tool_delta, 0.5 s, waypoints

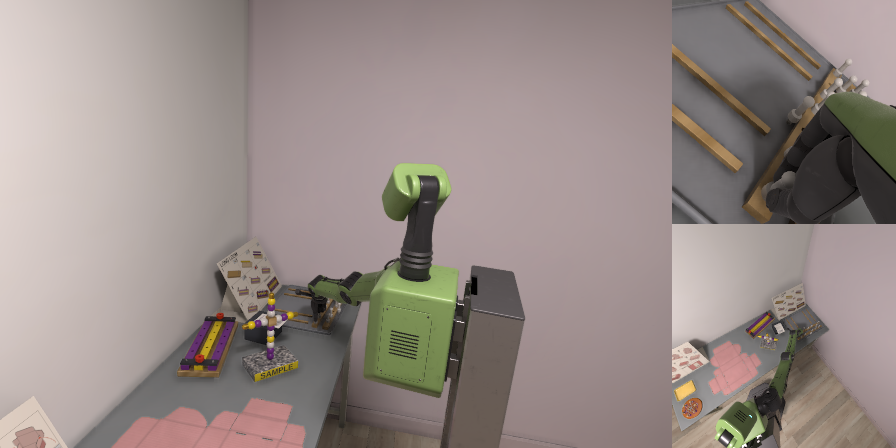R -34 851 1578, 0 100 0, 9 0 100, 0, tips 15 35 124, 16 56 125, 6 44 74, -10 41 66. Base. Camera 895, 2 26 96, 100 -6 0

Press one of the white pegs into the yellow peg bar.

R501500489500499500500t501510497i502489496m500500495r500500495 B500500500
